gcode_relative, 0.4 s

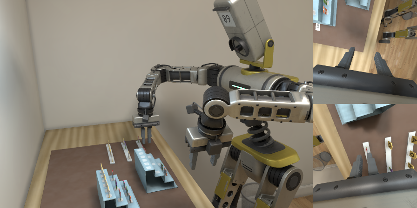R 413 -232 90, 1 1 -100, 99 -17 0, 14. L 444 243 220, -9 -33 -94, -98 18 3, 52. Base. Camera 856 816 605, -41 -86 -29, -90 43 -2

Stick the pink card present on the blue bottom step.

T1 G91 G1 X-1.3 Y-44.1 Z-13.6 A-0.2 B0.0 C-0.4 S17.0
